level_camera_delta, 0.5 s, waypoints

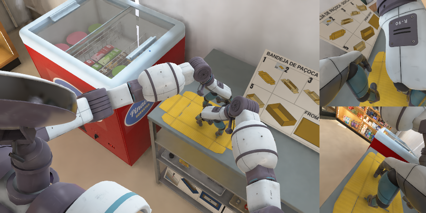R 175 1104 748, -1 100 2, -78 -2 62, 42, tips 17 17 150, 21 103 151, 9 54 93. L 220 1091 860, -9 100 0, -100 -9 -2, 26, tips 24 -26 134, 25 -90 135, 8 -54 93. Base. Camera 1122, -3 78 62, 100 4 0

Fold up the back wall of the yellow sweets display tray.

R510508450498500499503t501497500i501499500m500500500 L504508496500500500501t500501500i500500500m500500500 B501500500
